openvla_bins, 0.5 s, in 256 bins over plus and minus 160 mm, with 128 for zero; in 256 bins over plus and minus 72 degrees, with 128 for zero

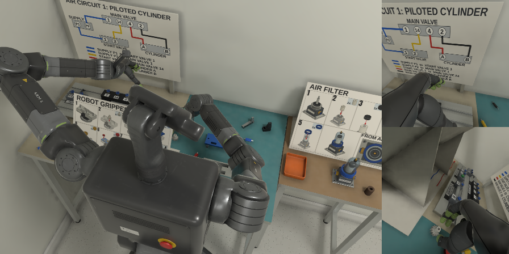R -64 17 1407, 0 64 77, -96 -23 19, 24, tips 15 27 124, 24 66 125, 6 67 125, -10 40 66, -21 40 59. L -213 -205 1318, 57 42 71, 22 75 -62, 96, tips 15 12 123, 21 -106 124, 4 -106 125, -13 -107 122, -28 -104 102. Base. Camera 1159, 0 -64 -77

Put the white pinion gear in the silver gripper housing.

125 140 144 128 128 128 64 128 128 128 128 128 128 128 128 128 128 128 128 128 128 128 128 128 128 128 128 128 255 128 128 128 128 128 128 128 128 128 128 128 128 128 128 128 128 128 128
